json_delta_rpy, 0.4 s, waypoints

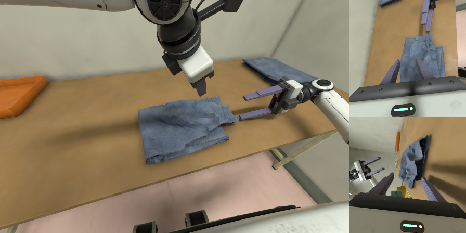R 442 -350 877, 7 96 -26, -1 -26 -97, 96. L 459 -137 995, 46 -41 -79, -88 -29 -37, 56. Base. Head -10 46. Camera 149 -14 1186, 68 -12 -72, -17 -98 0

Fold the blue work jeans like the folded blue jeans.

{"right": {"position": {"x": 2.5, "y": 59.9, "z": -5.5}, "rotation": {"roll": -0.1, "pitch": 0.0, "yaw": 0.0}}, "left": {"position": {"x": 0.1, "y": 0.0, "z": 0.0}}, "base": {"forward": 0.2, "left": 0.0, "turn_left": 0.0}}
